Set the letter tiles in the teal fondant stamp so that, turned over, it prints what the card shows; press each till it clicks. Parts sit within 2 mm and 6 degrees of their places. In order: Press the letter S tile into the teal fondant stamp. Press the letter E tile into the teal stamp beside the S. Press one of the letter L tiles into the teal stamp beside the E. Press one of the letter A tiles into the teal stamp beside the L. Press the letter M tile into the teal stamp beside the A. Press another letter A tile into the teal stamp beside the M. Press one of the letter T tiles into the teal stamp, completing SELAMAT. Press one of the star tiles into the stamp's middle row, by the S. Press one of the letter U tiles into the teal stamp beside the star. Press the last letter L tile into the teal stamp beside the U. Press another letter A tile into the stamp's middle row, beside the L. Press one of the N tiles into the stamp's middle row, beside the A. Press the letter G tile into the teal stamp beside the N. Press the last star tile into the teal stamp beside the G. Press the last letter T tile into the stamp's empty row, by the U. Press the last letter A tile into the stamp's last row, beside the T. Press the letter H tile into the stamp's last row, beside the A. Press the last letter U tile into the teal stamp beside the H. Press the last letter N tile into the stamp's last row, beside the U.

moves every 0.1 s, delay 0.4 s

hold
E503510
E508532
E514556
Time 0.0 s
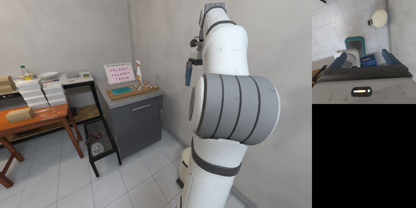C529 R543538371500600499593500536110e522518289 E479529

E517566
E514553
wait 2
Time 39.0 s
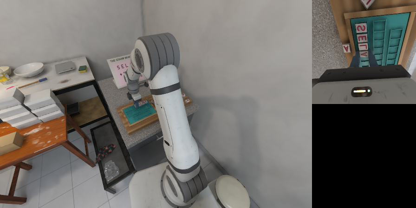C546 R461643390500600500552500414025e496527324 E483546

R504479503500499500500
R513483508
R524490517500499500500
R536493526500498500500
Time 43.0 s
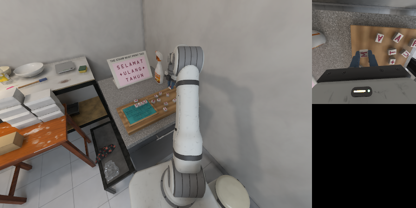C546 R524637434500600500563500423025e523542348 E483546

R451497465500503501500
R451498465499503500500
R452500466499503500500
R452502466500503501500
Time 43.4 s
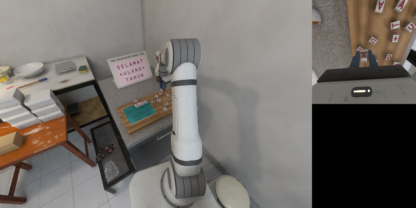C546 R506634421500600500560500420025e516534339 E483546

R452502466500503501500
R452503466
R453504468499502500500
R457504470499503501500
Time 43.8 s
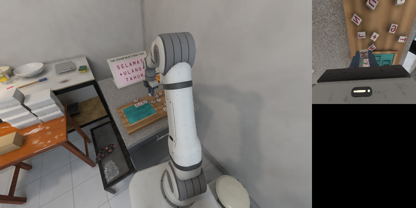C546 R485633406500600500557500418025e508528329 E483546

R468506477
R480508486500501501500
R491509494500501500500
R497507498
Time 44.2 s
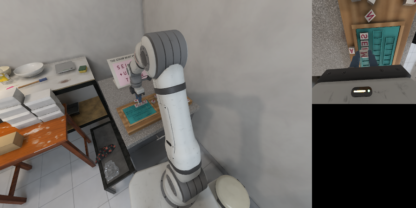C546 R464635392500600500553500415025e500525322 E483546

R500504500
hold
hold
hold
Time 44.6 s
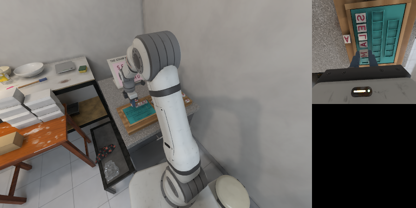C546 R457638387500600500552500414025e496525320 E483546

R500505500
R500510499
R500510499
R500508500
R500511500
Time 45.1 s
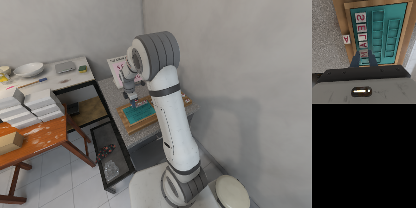C546 R457639387500600500552500414025e495526321 E483546

R500513500
R500512500
R500511500
R500507500
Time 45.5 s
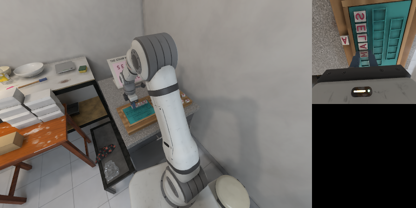C546 R456643387500600500552500414025e494527322 E483546

R500503500
R500502500
hold
hold
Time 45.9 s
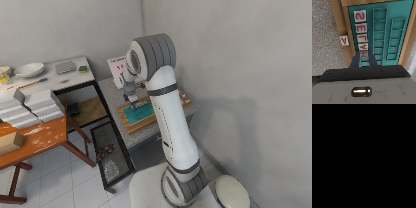C546 R456644387500600500552500415025e494527324 E483546

R500502500500500500510
R500502500500500500509
hold
hold
R501494499
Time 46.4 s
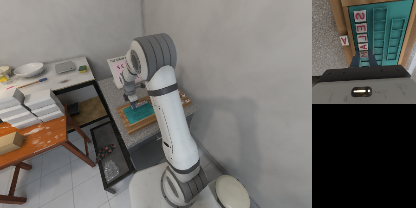C546 R456643387500600500552500415025e494527323 E483546

R501484500
R500479502500496500500
R500483504500488500500
R501491508500477500500
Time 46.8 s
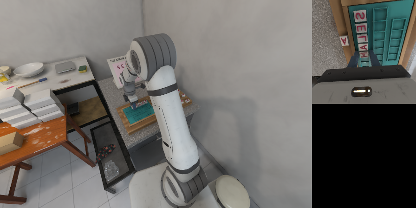C546 R456644387500600500552500415034e494527323 E483546

R503495513500466500500
R503498516500458500500
R502499517500456500500
R502500516500456500500
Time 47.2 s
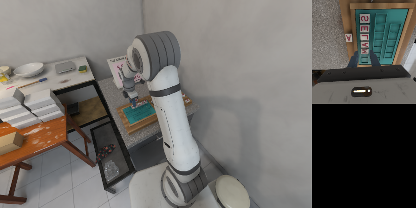C546 R457637388500600500562500422034e496525320 E483546

R503500516500456500500
R503501516501456500500
R503501516501458500500
R502503513500465500500
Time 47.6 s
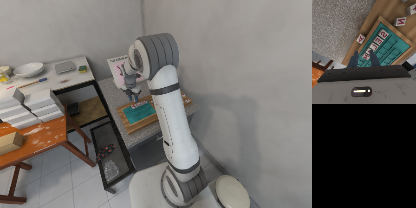C546 R458636395500600499596500472034e496527324 E483546

R502506509500476500500
R501507505501487500500
R500507501501495500500
R500505500
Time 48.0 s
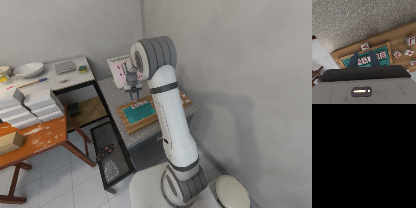C546 R459636401499600500594501534034e496530328 E483546

R500502500
R500500500500500500500
hold
hold
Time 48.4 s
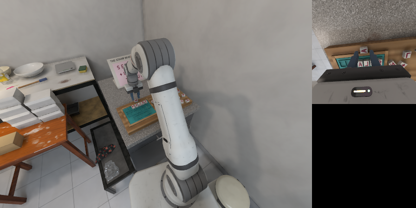C546 R459639403499600500587501550034e495532331 E483546

R500505500
R500510500
R500513500
R500511500
R500507499
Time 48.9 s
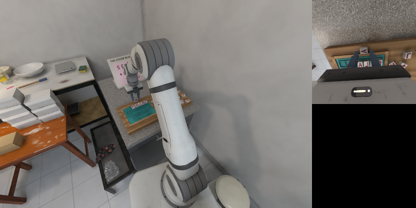C546 R459640403499600500587501550034e495532331 E483546

R500503500500500499466
hold
R500500500
hold
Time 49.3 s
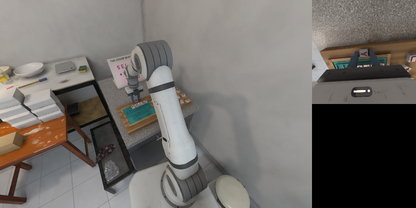C546 R459645403499600500587501550034e494534333 E483546

hold
hold
R500498500
R500489499
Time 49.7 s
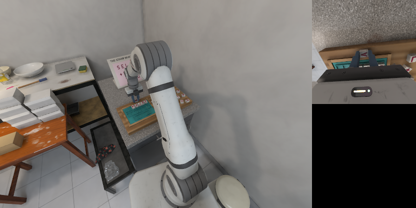C546 R459645403500600500587500550025e494534333 E483546

R500479499500501500500
R499476496500508500500
R497478492500517500500
R495486487499529500500
R494494483499539501500
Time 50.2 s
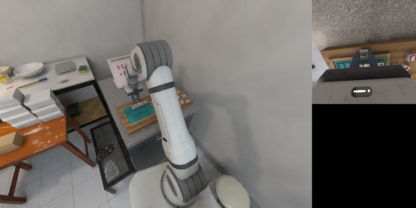C546 R459642403500600500587500550025e494533332 E483546

R492499481500543500500
R492499480500544500500
R492499480500544500500
R493501480499544501500
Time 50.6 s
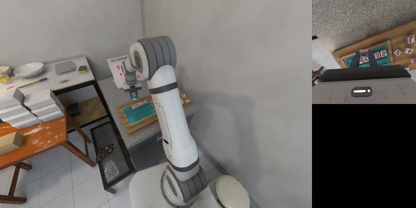C546 R458634399500600499598500519025e495530328 E483546

R493502481499542501500
R493502483500539500500
R495504487500530500500
R497507492500519500500
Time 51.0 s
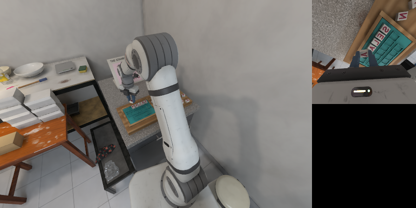C546 R454634391500600500589500455025e495527322 E483546

R499508497500509500500
R499507498
R500504499
R500501500500500500500
